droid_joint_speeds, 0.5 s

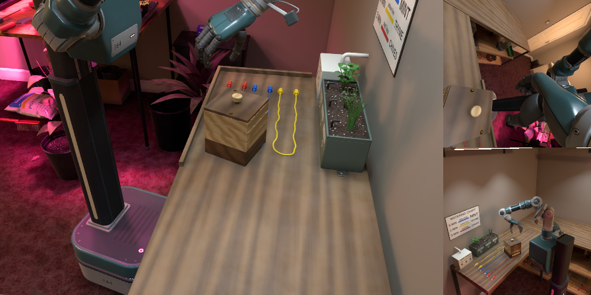R joints 130 10 -132 82 150 -114 169, 435 -57 270, -31 15 -94, -60 -80 7, 63, tips 15 8 125, 21 86 125, 4 86 125, -12 87 122, -28 89 109. Torso joints 639. Base. Camera 765 -879 668, -29 74 -60, 93 37 0

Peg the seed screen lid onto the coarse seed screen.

done
